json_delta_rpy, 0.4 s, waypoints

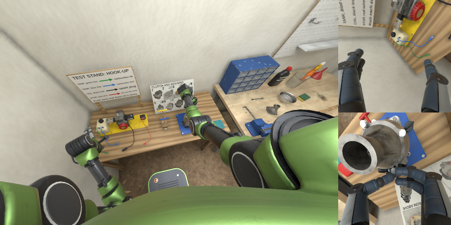R 602 -315 992, -7 -6 -100, 48 87 -8, 0, tips 0 -8 129, 12 9 131, -12 8 130. L 424 385 1148, 69 33 -65, -58 -28 -76, 126, tips 0 75 145, 12 -74 147, -12 -74 147. Base. Head -12 58. Camera 101 -14 1834, 52 -11 -85, -21 -98 0

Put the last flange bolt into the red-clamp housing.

{"right": {"position": {"x": -0.4, "y": 0.4, "z": -6.2}, "rotation": {"roll": 0.2, "pitch": 0.6, "yaw": 0.0}, "thumb": {"thumb_x": 0.0, "thumb_y": 1.5, "thumb_z": -0.7}, "index": {"index_x": 0.0, "index_y": -1.6, "index_z": -1.3}, "middle": {"middle_x": 0.0, "middle_y": 0.9, "middle_z": 0.8}}, "left": {"position": {"x": 0.2, "y": 0.3, "z": -0.2}, "rotation": {"roll": 0.1, "pitch": -0.1, "yaw": -0.3}}, "base": {"forward": 0.0, "left": 0.2, "turn_left": 0.0}}
